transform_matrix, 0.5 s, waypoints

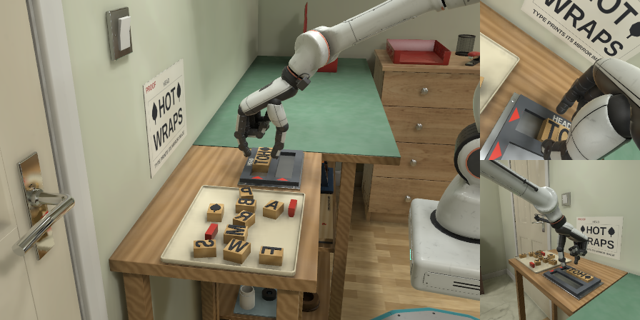R 568 -28 865, -3 -2 -100, 100 4 -3, 29, tips 22 31 177, 21 102 178, 9 61 105, -14 57 94, -30 55 84. Base. Camera 286 1058 1320, 27 -88 -39, -96 -29 -1
matrix: -0.044 0.999 -0.028 0.568 0.999 0.044 -0.021 -0.028 -0.020 -0.029 -0.999 0.865; gripper: 0.029; thumb: 0.022 0.031 0.177; index: 0.021 0.102 0.178; middle: 0.009 0.061 0.105; ring: -0.014 0.057 0.094; little: -0.030 0.055 0.084
base: 0.000 0.000 0.000

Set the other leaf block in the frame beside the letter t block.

matrix: 0.536 0.844 -0.023 0.583 0.844 -0.536 -0.011 0.078 -0.022 -0.014 -1.000 0.871; middle: 0.009 0.062 0.105
